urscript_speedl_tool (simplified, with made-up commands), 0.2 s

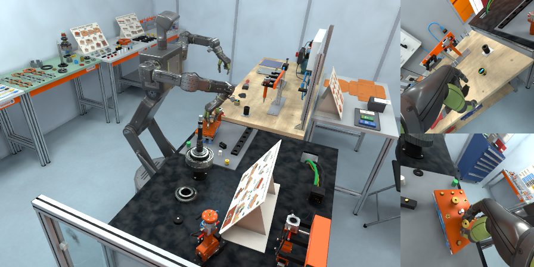R 95 880 1529, 0 100 -1, -92 -1 -38, 19, tips 15 28 124, 24 62 126, 6 63 126, -10 40 66, -22 39 60. L 200 766 2071, 0 100 0, -84 0 54, 34, tips 15 -13 124, 15 -80 125, 6 -43 74, -10 -40 66, -21 -39 60. Base. Camera 1834, 2 54 84, 100 -3 0

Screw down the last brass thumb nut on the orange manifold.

right: speedl(in_tool([0.002, -0.001, 0.001, 0.00, 0.00, 0.00]), a=5)
right: rq_move(252)
right: set_thumb([0.006, 0.068, -0.026])
right: set_index([-0.005, -0.036, -0.010])
right: set_middle([-0.005, -0.033, -0.015])
right: set_ring([0.004, 0.000, -0.013])
right: set_little([0.005, 0.000, -0.010])
left: speedl(in_tool([0.000, -0.002, 0.001, 0.00, 0.00, 0.00]), a=5)
left: rq_move(165)
left: set_thumb([0.000, 0.000, 0.000])
left: set_index([0.000, 0.000, 0.000])
left: set_middle([0.000, 0.000, 0.000])
left: set_ring([0.000, 0.000, 0.000])
left: set_little([0.000, 0.000, 0.000])
set_base([0.000, 0.000, 0.00])
